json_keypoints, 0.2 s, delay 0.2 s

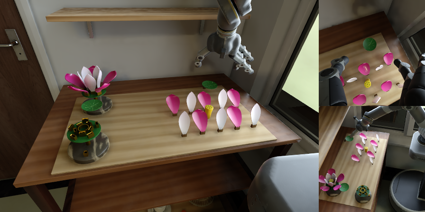R 670 17 212, 49 -22 -85, -35 -94 4, 131, tips 0 -79 176, 30 125 157, 0 75 178, -30 125 157. Camera -1 347 488, 81 -10 -57, -11 -99 2
{"arm": {"points": [611.8, 42.7, 313.2, 696.5, 87.3, 208.5, 643.8, -54.3, 214.8], "thumb": [0.0, -79.1, 176.3], "index": [30.3, 124.9, 156.6], "middle": [0.0, 75.5, 178.3], "ring": [-30.3, 124.9, 156.6]}}

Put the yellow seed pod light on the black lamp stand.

{"arm": {"points": [566.4, 57.8, 270.8, 600.4, 110.3, 151.4, 575.8, -9.9, 154.7], "thumb": [0.0, -68.1, 176.2], "index": [30.3, 125.0, 156.5], "middle": [0.0, 55.8, 178.0], "ring": [-30.3, 125.0, 156.5]}}
